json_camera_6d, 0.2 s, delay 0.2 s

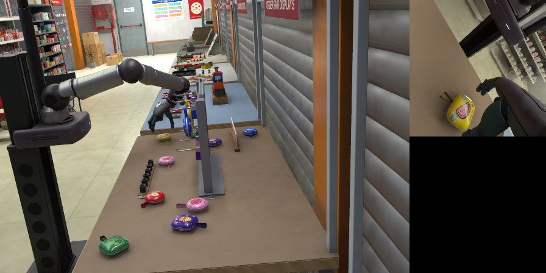R -210 -44 2032, 1 85 52, -95 17 -26, 85, tips 15 -3 124, 23 97 126, 7 97 126, -10 41 66, -22 39 60. Base. Camera 617, -9 -95 -30
{"arm": {"position": [-0.210, -0.044, 2.032], "rotation": [0.311, 0.494, -0.812, -0.950, 0.171, -0.260], "gripper": 0.085, "thumb": [0.015, -0.003, 0.124], "index": [0.023, 0.097, 0.126], "middle": [0.007, 0.097, 0.126], "ring": [-0.010, 0.041, 0.066], "little": [-0.022, 0.039, 0.060]}, "base": [0.000, 0.000, 0.000]}

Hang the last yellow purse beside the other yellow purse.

{"arm": {"position": [-0.208, -0.033, 2.036], "rotation": [0.311, 0.494, -0.812, -0.950, 0.174, -0.259], "gripper": 0.085, "thumb": [0.015, -0.003, 0.125], "index": [0.023, 0.097, 0.126], "middle": [0.007, 0.097, 0.126], "ring": [-0.010, 0.041, 0.065], "little": [-0.021, 0.039, 0.060]}, "base": [0.000, 0.000, 0.000]}
